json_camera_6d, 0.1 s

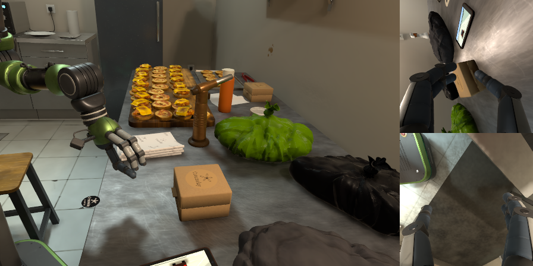R -348 358 235, -6 89 45, 81 31 -50, 126, tips 0 -75 146, 12 74 147, -12 74 147. L -154 82 616, 67 72 -18, -43 57 70, 33, tips 0 24 145, 12 -26 146, -12 -26 146. Camera 1271, 6 -89 -45
{"right": {"position": [-0.348, 0.358, 0.235], "rotation": [0.585, -0.329, 0.742, 0.809, 0.309, -0.501], "gripper": 0.126, "thumb": [0.000, -0.075, 0.146], "index": [0.012, 0.074, 0.147], "middle": [-0.012, 0.074, 0.147]}, "left": {"position": [-0.154, 0.082, 0.616], "rotation": [-0.608, 0.390, -0.691, -0.432, 0.568, 0.700], "gripper": 0.033, "thumb": [0.000, 0.024, 0.145], "index": [0.012, -0.026, 0.146], "middle": [-0.012, -0.026, 0.146]}}

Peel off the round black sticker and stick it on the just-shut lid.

{"right": {"position": [-0.347, 0.358, 0.235], "rotation": [0.585, -0.328, 0.742, 0.809, 0.308, -0.501], "gripper": 0.126, "thumb": [0.000, -0.075, 0.146], "index": [0.012, 0.074, 0.147], "middle": [-0.012, 0.074, 0.147]}, "left": {"position": [-0.225, 0.092, 0.635], "rotation": [-0.516, 0.438, -0.736, -0.401, 0.635, 0.660], "gripper": 0.032, "thumb": [0.000, 0.026, 0.146], "index": [0.012, -0.025, 0.147], "middle": [-0.012, -0.025, 0.147]}}
